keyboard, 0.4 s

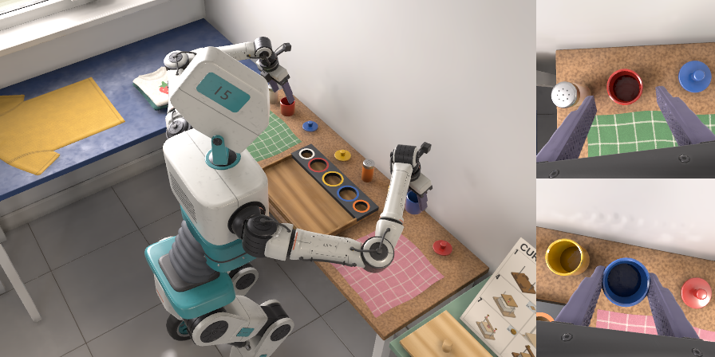R 429 1412 1279, 28 94 20, 58 0 -81, 56. L 20 1410 1837, 27 94 21, 63 0 -78, 82. Base. Camera 1512, -2 71 70, 100 3 0

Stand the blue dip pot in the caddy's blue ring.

R> a77 r13 w40 q12 x10
